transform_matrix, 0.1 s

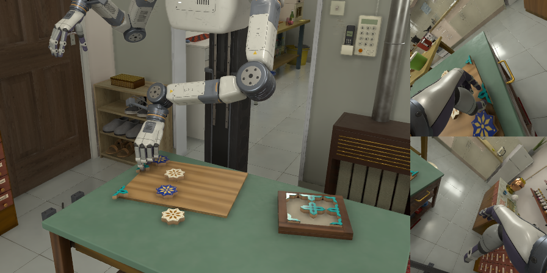R 318 -396 328, 0 0 -100, 100 0 0, 96, tips 15 -12 123, 21 106 124, 4 106 125, -13 107 122, -28 104 102. L 415 3 32, 0 0 -100, -97 -26 0, 16, tips 15 -25 124, 15 -69 126, 7 -43 74, -10 -40 66, -21 -39 59. Base. Camera 1331 804 631, -78 -49 -39, -54 84 1
right matrix: -0.001 1.000 -0.001 0.318 1.000 0.001 0.002 -0.396 0.002 -0.001 -1.000 0.328; gripper: 0.096; thumb: 0.015 -0.012 0.123; index: 0.021 0.106 0.124; middle: 0.004 0.106 0.125; ring: -0.013 0.107 0.122; little: -0.028 0.104 0.102
left matrix: 0.256 -0.967 -0.001 0.415 -0.967 -0.256 -0.003 0.003 0.003 0.002 -1.000 0.032; gripper: 0.016; thumb: 0.015 -0.025 0.124; index: 0.015 -0.069 0.126; middle: 0.007 -0.043 0.074; ring: -0.010 -0.040 0.066; little: -0.021 -0.039 0.059
base: 0.000 0.000 0.000

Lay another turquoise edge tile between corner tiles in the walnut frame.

right matrix: -0.001 1.000 -0.001 0.318 1.000 0.001 0.001 -0.396 0.001 -0.001 -1.000 0.329
left matrix: 0.256 -0.967 0.000 0.415 -0.967 -0.256 -0.004 0.003 0.004 0.001 -1.000 0.028; middle: 0.007 -0.043 0.073; little: -0.021 -0.039 0.060
